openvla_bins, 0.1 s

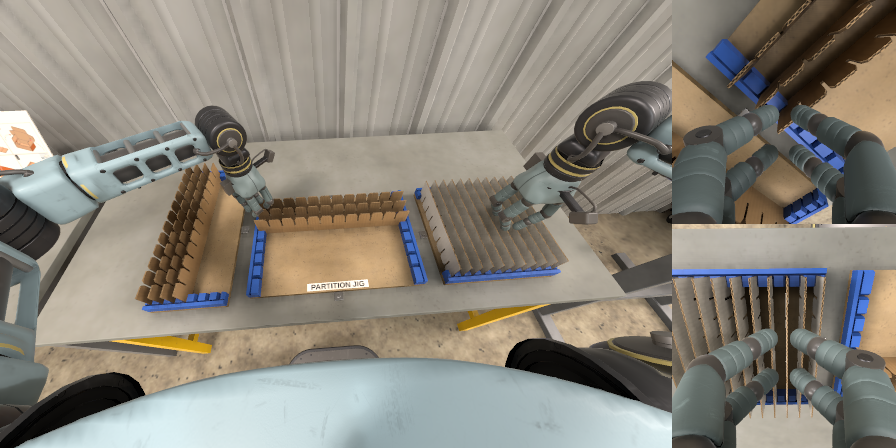R 355 -13 472, -1 54 84, -100 6 -5, 9, tips 19 -12 131, 19 13 131, -19 13 131, -19 -13 131. L -204 -46 595, 0 54 84, 78 53 -34, 8, tips 19 13 131, 19 -12 131, -19 -13 131, -19 12 130. Base. Head -4 57. Camera 592, 0 -54 -84

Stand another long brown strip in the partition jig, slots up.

128 128 128 128 128 128 21 128 128 128 128 128 128 128 128 128 128 128 128 115 128 128 128 121 116 20 128 128 128 128 128 128 128 128 128 128 128 128 128 128 128 128 128
